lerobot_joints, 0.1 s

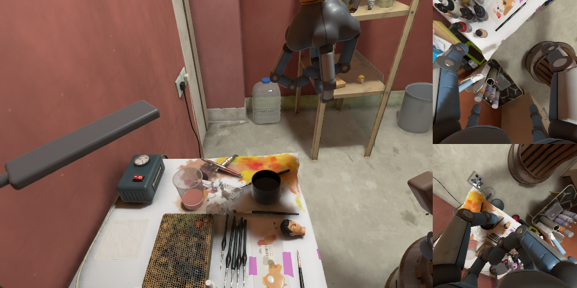R joints 46 43 -80 90 52 -99 -43, 639 -177 1067, -14 11 -98, 16 98 9, 40, tips 0 -35 177, -23 0 117, 0 25 170, -35 0 133. L joints -54 40 88 98 -40 -97 50, 625 272 1052, 0 0 -100, 0 -100 0, 195, tips 0 110 179, 110 0 179, 0 -110 179, -110 0 179. Torso joints 677. Camera 836 316 1355, 7 -78 -62, -99 1 -12
{"right_j1.pos": 45.7, "right_j2.pos": 42.5, "right_j3.pos": -79.9, "right_j4.pos": 90.0, "right_j5.pos": 51.9, "right_j6.pos": -99.2, "right_j7.pos": -43.2, "right_grip.pos": 21, "right_thumb_x.pos": 0.0, "right_thumb_y.pos": -35.2, "right_thumb_z.pos": 177.1, "right_index_x.pos": -23.5, "right_index_y.pos": -0.2, "right_index_z.pos": 116.7, "right_middle_x.pos": 0.0, "right_middle_y.pos": 24.7, "right_middle_z.pos": 170.0, "right_ring_x.pos": -34.6, "right_ring_y.pos": 0.2, "right_ring_z.pos": 132.6, "left_j1.pos": -54.2, "left_j2.pos": 40.0, "left_j3.pos": 87.8, "left_j4.pos": 98.2, "left_j5.pos": -40.4, "left_j6.pos": -97.5, "left_j7.pos": 50.5, "left_grip.pos": 100, "left_thumb_x.pos": 0.0, "left_thumb_y.pos": 109.7, "left_thumb_z.pos": 178.8, "left_index_x.pos": 109.8, "left_index_y.pos": 0.0, "left_index_z.pos": 178.8, "left_middle_x.pos": 0.0, "left_middle_y.pos": -109.8, "left_middle_z.pos": 178.8, "left_ring_x.pos": -109.8, "left_ring_y.pos": 0.0, "left_ring_z.pos": 178.8, "t1.pos": 677.4}

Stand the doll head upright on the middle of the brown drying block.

{"right_j1.pos": 37.0, "right_j2.pos": 44.5, "right_j3.pos": -73.6, "right_j4.pos": 81.0, "right_j5.pos": 56.4, "right_j6.pos": -97.8, "right_j7.pos": -40.9, "right_grip.pos": 23, "right_thumb_x.pos": 0.0, "right_thumb_y.pos": -35.2, "right_thumb_z.pos": 177.8, "right_index_x.pos": -25.6, "right_index_y.pos": -0.2, "right_index_z.pos": 114.0, "right_middle_x.pos": 0.0, "right_middle_y.pos": 29.7, "right_middle_z.pos": 174.0, "right_ring_x.pos": -34.2, "right_ring_y.pos": 0.2, "right_ring_z.pos": 132.3, "left_j1.pos": -54.3, "left_j2.pos": 40.0, "left_j3.pos": 87.9, "left_j4.pos": 98.3, "left_j5.pos": -40.4, "left_j6.pos": -97.6, "left_j7.pos": 50.4, "left_grip.pos": 100, "left_thumb_x.pos": 0.0, "left_thumb_y.pos": 109.7, "left_thumb_z.pos": 178.8, "left_index_x.pos": 109.8, "left_index_y.pos": 0.0, "left_index_z.pos": 178.8, "left_middle_x.pos": 0.0, "left_middle_y.pos": -109.8, "left_middle_z.pos": 178.8, "left_ring_x.pos": -109.8, "left_ring_y.pos": 0.0, "left_ring_z.pos": 178.8, "t1.pos": 677.4}
